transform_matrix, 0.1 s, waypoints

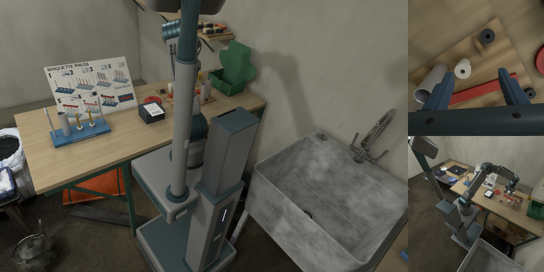R 515 -341 191, -1 1 -100, 49 87 0, 60. Base. Camera -500 478 866, 54 -54 -65, -63 -77 11
matrix: -0.874 0.486 -0.006 0.515 0.486 0.874 0.005 -0.341 0.008 0.002 -1.000 0.191; gripper: 0.060
base: 0.000 0.000 0.000

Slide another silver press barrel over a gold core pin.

matrix: -0.844 0.537 0.000 0.513 0.537 0.844 0.000 -0.398 0.000 0.000 -1.000 0.185
base: 0.000 0.000 -0.001
